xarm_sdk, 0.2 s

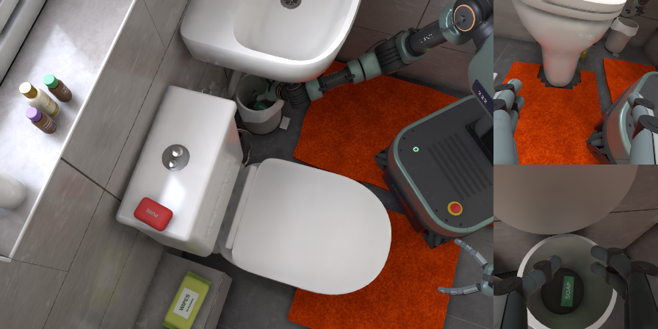R 527 -582 302, 28 -72 -63, -84 -50 21, 36, tips 0 -26 146, 12 26 147, -12 26 146. L 309 265 386, 51 -68 -53, -73 -67 16, 126, tips 0 75 145, 12 -74 147, -12 -74 147. Camera 818 175 1809, -7 -31 -95, -90 44 -7
right.set_servo_cartesian([527.3, -581.7, 301.8, 161.8, -48.5, -45.1])
right.set_gripper_position(241)
right.move_thumb(0.0, -26.4, 145.7)
right.move_index(11.5, 26.5, 146.7)
right.move_middle(-11.5, 26.4, 146.4)
left.set_servo_cartesian([309.3, 264.7, 385.9, 163.7, -56.3, -33.8])
left.set_gripper_position(850)
left.move_thumb(0.0, 75.2, 145.4)
left.move_index(11.5, -74.1, 146.5)
left.move_middle(-11.5, -74.1, 146.5)

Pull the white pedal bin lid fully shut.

right.set_servo_cartesian([539.5, -587.6, 351.1, 154.9, -46.8, -38.7])
right.set_gripper_position(292)
right.move_thumb(0.0, -30.5, 145.6)
right.move_index(11.5, 29.8, 146.7)
right.move_middle(-11.5, 29.8, 146.4)
left.set_servo_cartesian([309.3, 265.0, 385.7, 163.7, -56.3, -33.9])
